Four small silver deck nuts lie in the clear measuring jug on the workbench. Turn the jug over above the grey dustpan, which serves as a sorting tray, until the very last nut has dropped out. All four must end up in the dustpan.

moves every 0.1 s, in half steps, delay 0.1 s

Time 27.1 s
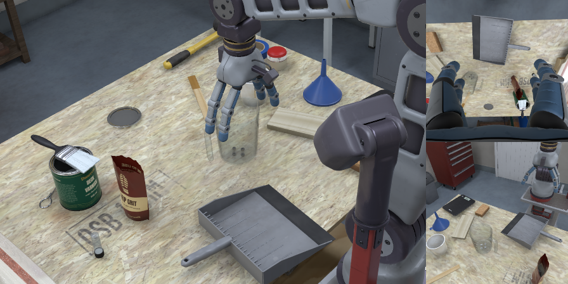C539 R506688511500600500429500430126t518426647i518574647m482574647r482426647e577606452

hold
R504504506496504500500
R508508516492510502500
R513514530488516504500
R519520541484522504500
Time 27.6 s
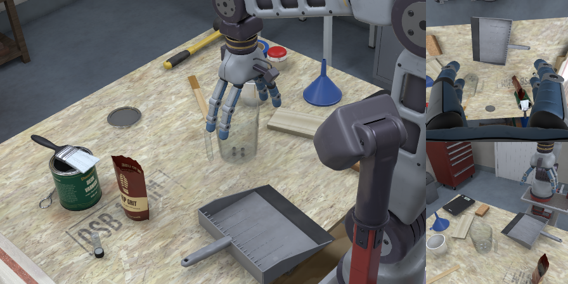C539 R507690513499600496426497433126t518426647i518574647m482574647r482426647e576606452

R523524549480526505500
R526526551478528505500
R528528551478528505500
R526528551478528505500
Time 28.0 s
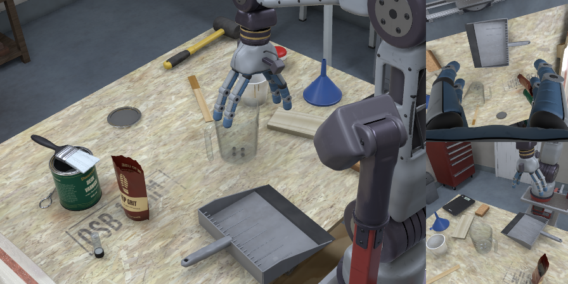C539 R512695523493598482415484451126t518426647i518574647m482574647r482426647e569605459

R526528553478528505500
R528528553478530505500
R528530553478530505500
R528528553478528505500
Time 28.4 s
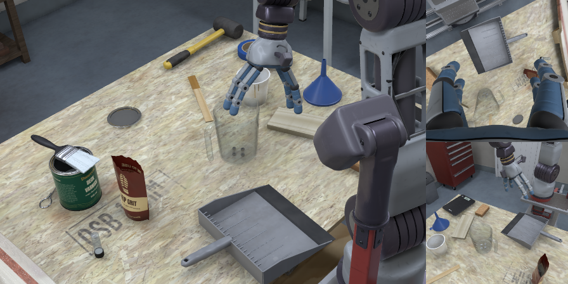C539 R518701534483593468407474474126t518426647i518574647m482574647r482426647e564607472

R530530551478528505500
R530528551478528507500
R530530551478528507500
R530530551478528505500
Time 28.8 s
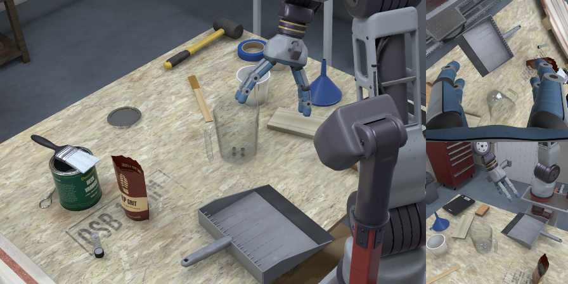C539 R524707545470585457406466499126t518426647i518574647m482574647r482426647e562610487

R530530549478530505500
R530530551478530507500
R530530551478528507500
R528532549478528505500
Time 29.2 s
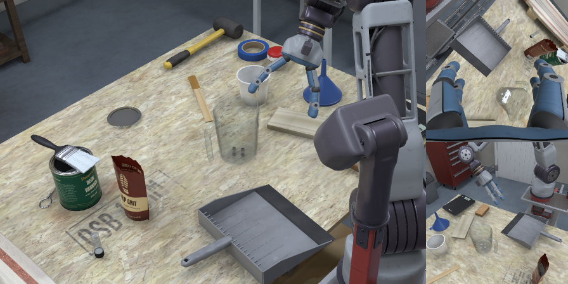C539 R530713556456576452410464525126t518426647i518574647m482574647r482426647e565616503

R528532549478528505500
R528532549478528507500
R528534549478530507500
R529534547478530507500
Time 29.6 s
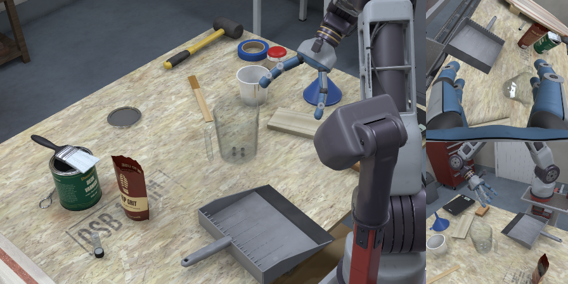C539 R536720566442565450420466549126t518426647i518574647m482574647r482426647e570624518

R527534547478528505500
R525536547478528505500
R523538547478528507500
R521540547478528507500
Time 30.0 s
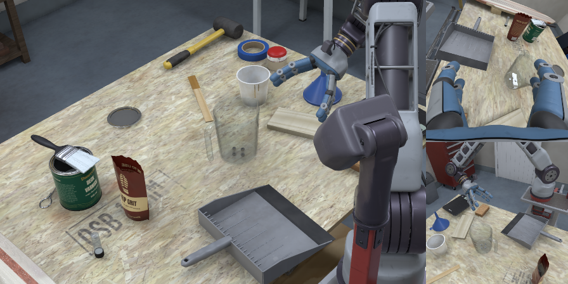C539 R541727577429553454434473570126t518426647i518574647m482574647r482426647e577634530

R515544546478528507500
R509546544478530507500
R503548542476530505500
R499548542476528505500
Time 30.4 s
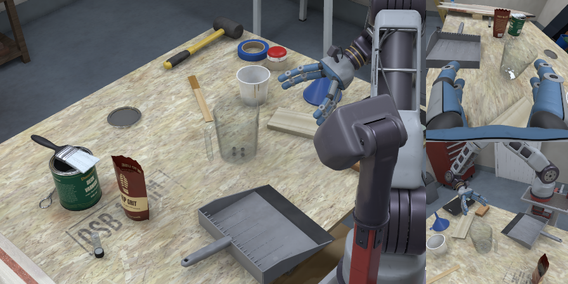C539 R544736587417542462452484586126t518426647i518574647m482574647r482426647e583645540

R491550538478526505500
R483548533480524505500
R471538523484518506500
R464528511490512504500
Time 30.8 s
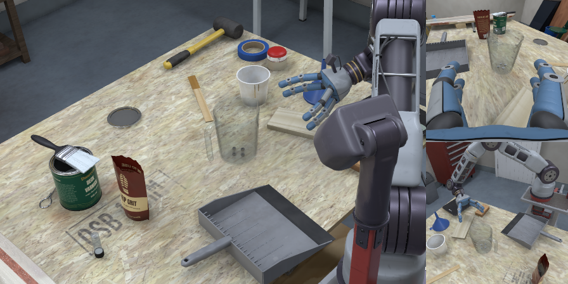C539 R541746595410533472469497595126t518426647i518574647m482574647r482426647e586656547

R468516501496508502500
R476510495
R486504496
hold
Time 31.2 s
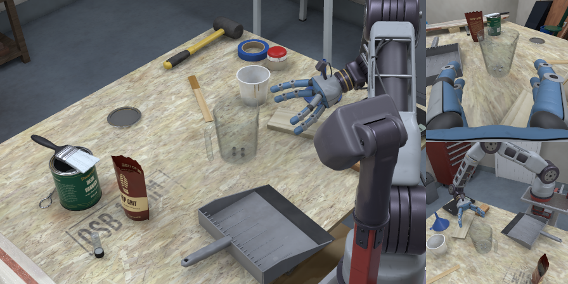C539 R535749595408531475474500596126t518426647i518574647m482574647r482426647e583659549

hold
R498500500
R482502497
R464504493
R444506486
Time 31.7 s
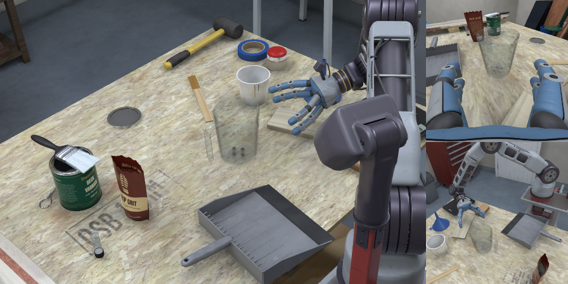C539 R533750595408531475474500596126t518426647i518574647m482574647r482426647e582659549

R433510482
R425512480
R427512480
R437510482
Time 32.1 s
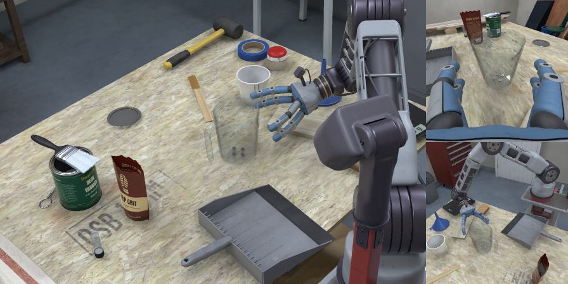C539 R519752591408531475474500596126t518426647i518574647m482574647r482426647e574657549

R448510486
R460508489
R470506493
R480502495
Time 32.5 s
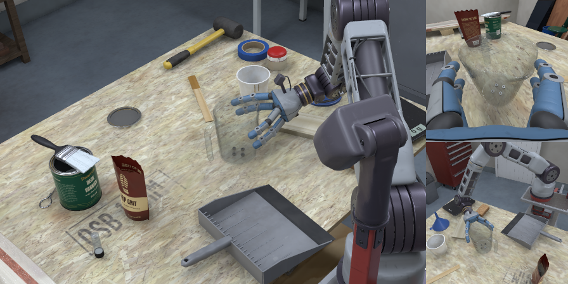C539 R508754588408531475474500596126t518426647i518574647m482574647r482426647e567657549

R488502496
hold
hold
hold
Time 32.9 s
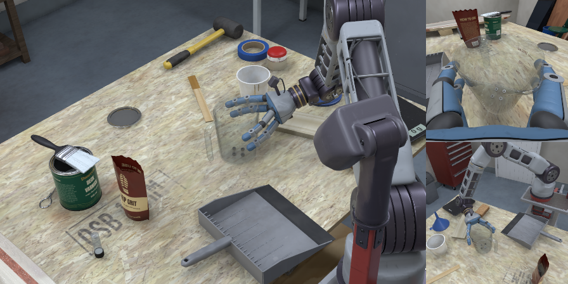C539 R505754587408531475474500596126t518426647i518574647m482574647r482426647e565657549

Rt500503500i500497500m500497500r500503500
Rt500507500i500493500m500493500r500507500
Rt500510500i500490500m500490500r500510500
Rt500511500i500490500m500490500r500510500
Rt500509500i500501500m500490500r500510500
Rt500501501m500496500r500504500
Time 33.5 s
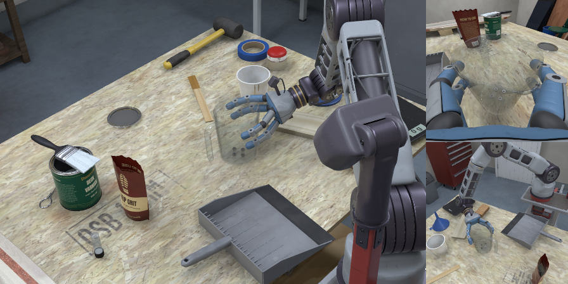C539 R505754587408531475474500596113t518436647i518565647m482564647r482436647e565657549

Rt500494500m500501500r500504500
Rt500500501i500491501m500493501r500504501
Rt500510502i500479503m500482502r500516502
Rt500519502i500469502m500471501r500527501
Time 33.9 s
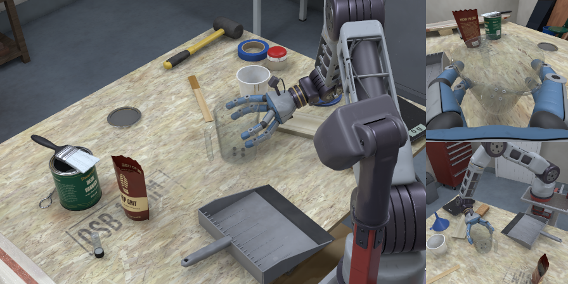C539 R505754587408531475474500596117t518434647i518567647m482562647r482441647e565657549

Rt500518502i500471502m500471501r500530500
Rt500518502
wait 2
R500484498
R502466492500498500500
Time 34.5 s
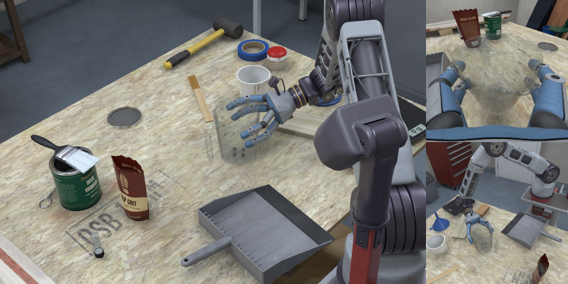C539 R505754587408531475474500596109t518437648i518562647m482559647r482441647e565657549

R511448474500490500500
R519442457498482498500
R528446435496474494500
R533458419492468492500
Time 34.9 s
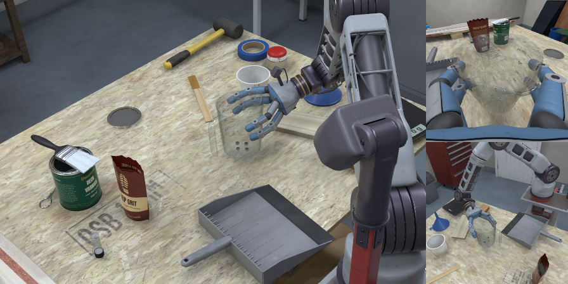C539 R508743580411532467465501594109t518437648i518562647m482559647r482441647e565650544

R537468411490466488500
R537478407489466484500
R537486407489468480500
R535492411491470478500
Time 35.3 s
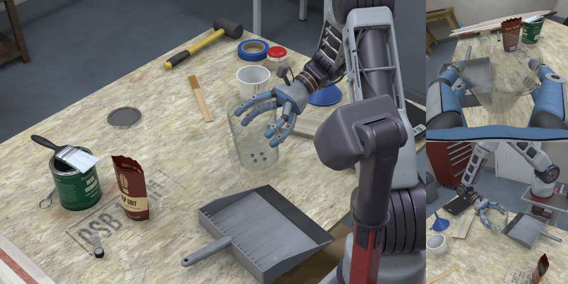C539 R516737560426537445445512582109t518437648i518562647m482559647r482441647e565641537

R533496415491472476500
R531498419491474472500
R530500423491474470500
R528502427493476470500
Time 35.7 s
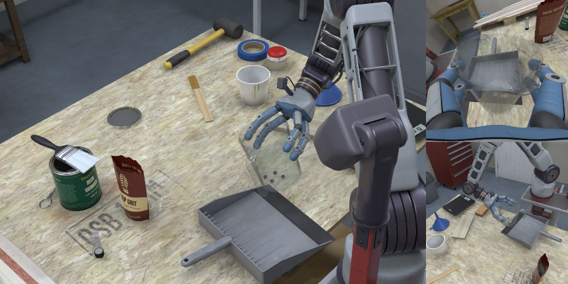C539 R523737542446545429434529569109t518437648i518562647m482559647r482441647e563634529

R524504433493478470500
R522504439495478468500
R520506445497478466500
R520504449499480466500
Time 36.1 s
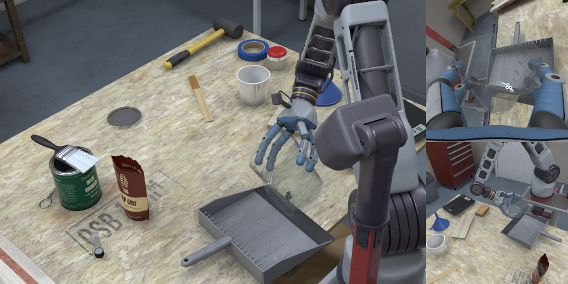C539 R529738527469552420432547557109t518437648i518562647m482559647r482441647e559629523

R517504453499482468500
R513504456499482468500
R511506464501484470500
R509504472501486474500
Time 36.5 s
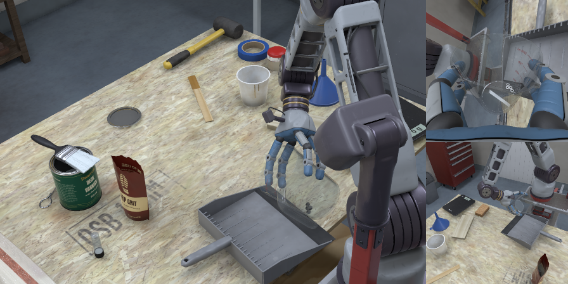C539 R533739517494556417439563548109t518437648i518562647m482559647r482441647e553626518

R507502480501490480500
R502502488500494486500
R502500494500496492500
hold
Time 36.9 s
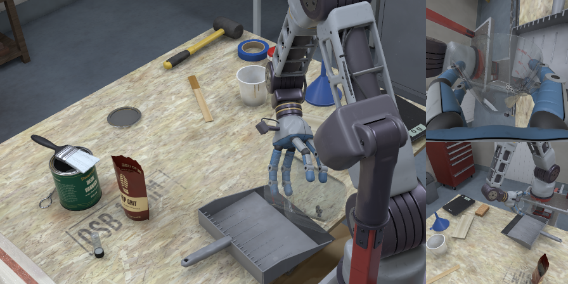C539 R534740513506557418445571544109t518437648i518562647m482559647r482441647e549625516

hold
hold
R496510500502500490500
R494520500503500480500
R490530498503500472500
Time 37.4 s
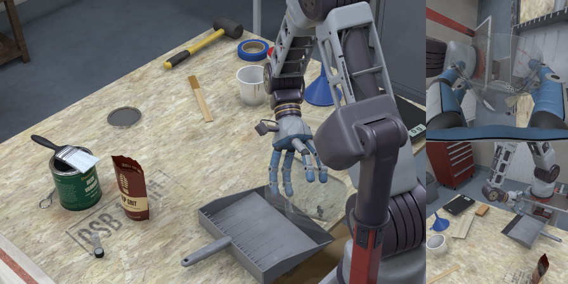C539 R535740513509557418447572544109t518437648i518562647m482559647r482441647e547626516

R488536500503500466500
R484538500505500462500
R486536498505500464500
R486528498505500468500
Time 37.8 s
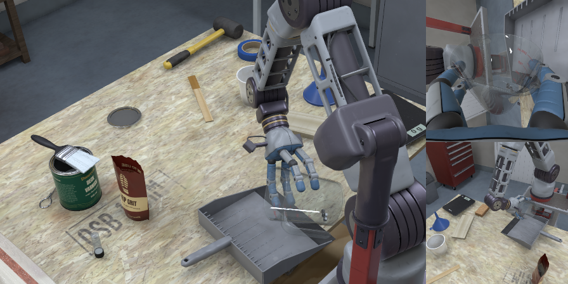C539 R532748513522555419466582546109t518437648i518563647m482559647r482441647e539632520

R486522500503500470500
R486516498503500476500
R488512500503500480500
R490506498503500482500
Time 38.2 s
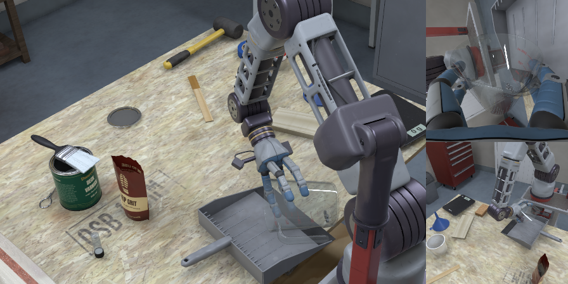C539 R530753513534551421484586548109t518437648i518563647m482559647r482441647e531638523

R490506500502500484500
R490502500502500484500
R490502500500500484500
R490500498500500484500
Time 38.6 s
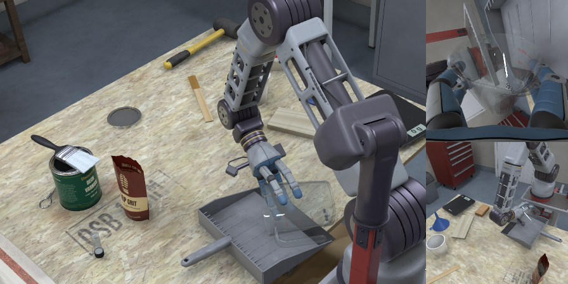C539 R528754512540548422495586550109t518437648i518563647m482559647r482441647e527641524

R490500498503500482500
R490498500503500482500
R490498500500500484500
R490496500500500484500
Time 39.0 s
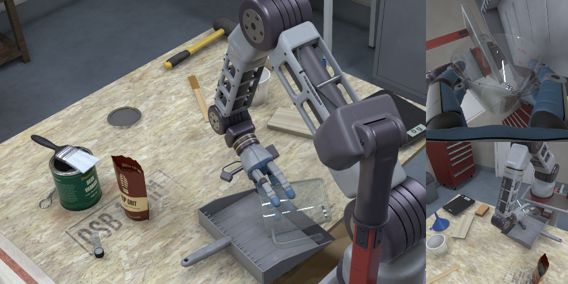C539 R526754512546543422506586551109t518437648i518563647m482559647r482441647e523644524

R488496500503500482500
R486494498503500480500
R484494498503500478500
R482494497503500474500
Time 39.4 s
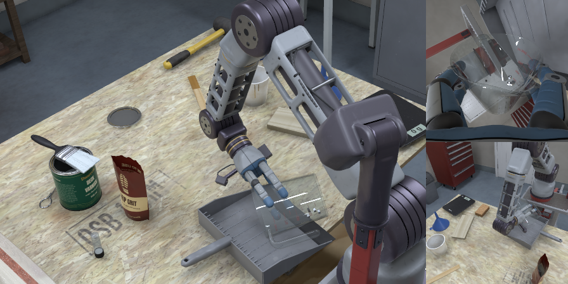C539 R523753512551538423517584552109t518437648i518563647m482559647r482441647e519646524

R480494497503500472500
R478496497503500470500
R480494497503500470500
R482492499503500472500
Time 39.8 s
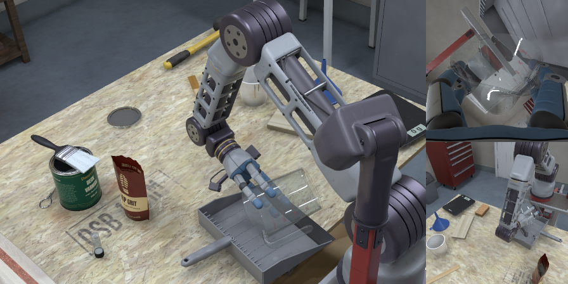C539 R519752511558529424533577554109t518437648i518563647m482559647r482441647e513651524

R482490497503500476500
R486494498501500482500
R490494500500500488500
R494496500500500492500
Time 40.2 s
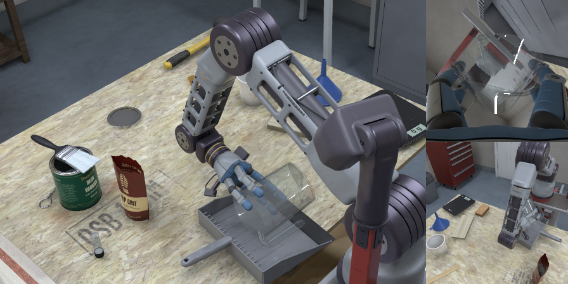C539 R516750511562519424546569555109t518437648i518562647m482559647r482441647e509656524

hold
hold
hold
R500496508502502508500
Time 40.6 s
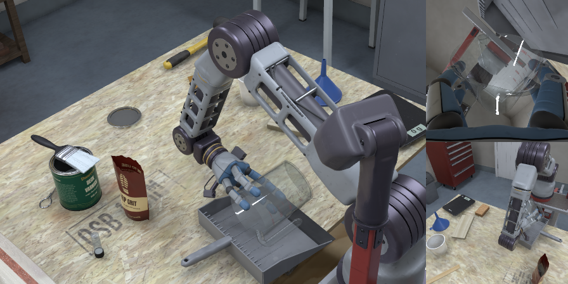C539 R515749511563517424549567556109t518437648i518562647m482559647r482441647e508657524

R499492518506504516500
R499490528507506522500
R497488536509506528500
R497486540509508532500
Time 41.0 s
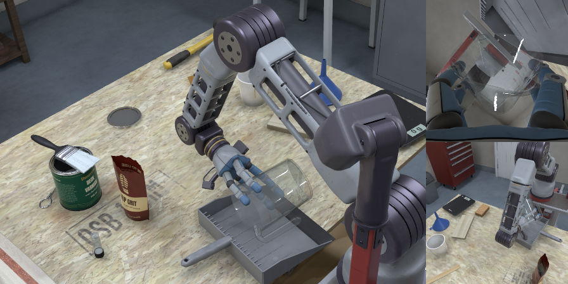C539 R515748514559526423543570557109t518437648i518563647m482559647r482441647e512652524

R497484540511508532500
R497486542511508532500
R497486542511508534500
R497486542511508534500
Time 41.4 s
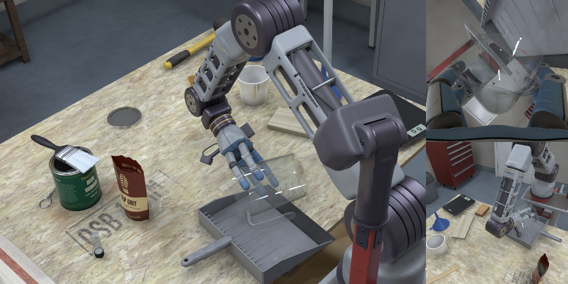C539 R513746523545545423529574560109t518437648i518563647m482559647r482441647e521644523

R499486542511506532500
R497486542511506532500
R497488542511508534500
R497486542511508534500
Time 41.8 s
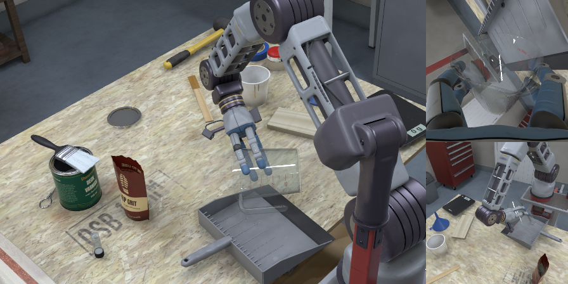C539 R512744532528560425513575565109t518437648i518563647m482559647r482441647e529638522

R497488542511508534500
R497488542511508532500
R497490542511508532500
R497490542511508534500
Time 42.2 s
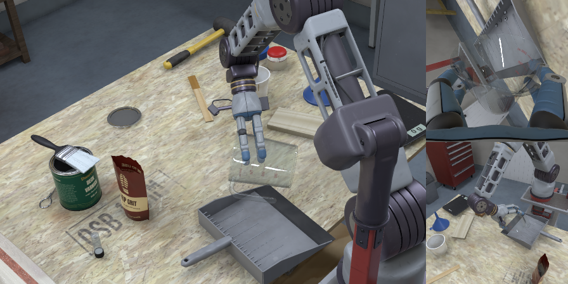C539 R511741542507571430499570571109t518437648i518563647m482559647r482441647e538634522

R497488542511508534500
R497490542511508534500
R497490542511508534500
R497492542511508532500
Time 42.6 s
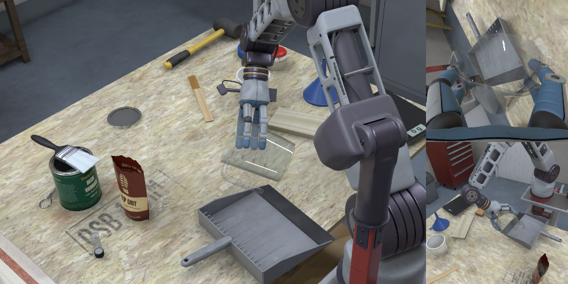C539 R510739551484576436486562577109t518437648i518562647m482559647r482441647e545631523

R497492542511508532500
R497494540511508534500
R497494540511508534500
R499496540511508532500
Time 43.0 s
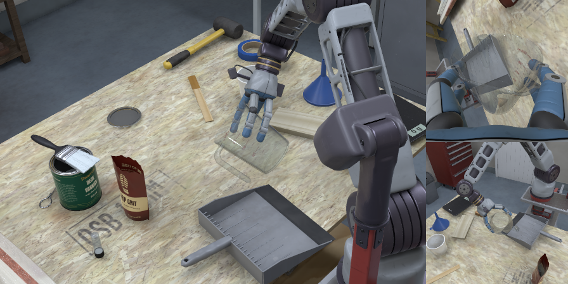C539 R508738560462574444476550583109t518437648i518562647m482559647r482441647e551631524

R497498540511508534500
R497502540513508534500
R497506540513510534500
R497510538511510532500
